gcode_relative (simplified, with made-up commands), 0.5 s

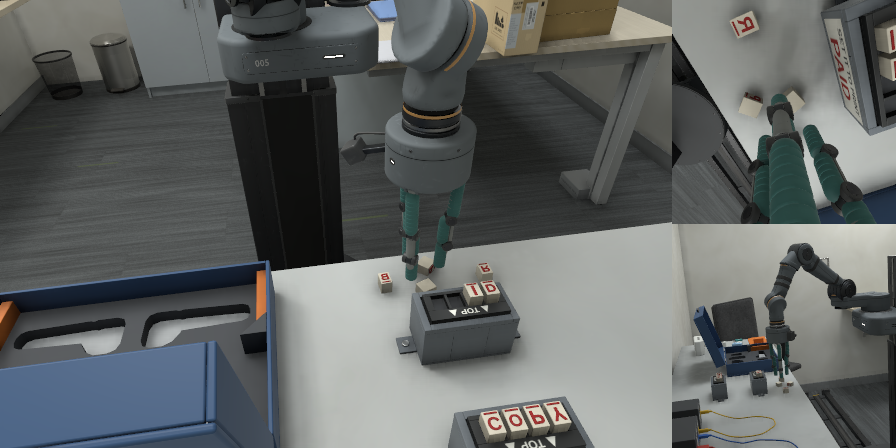R 550 168 54, 0 0 -100, 93 37 0, 38. Camera 1015 14 490, -79 7 -61, 13 99 -5

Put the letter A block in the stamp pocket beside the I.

G91 G1 X0.2 Y2.3 Z-31.0
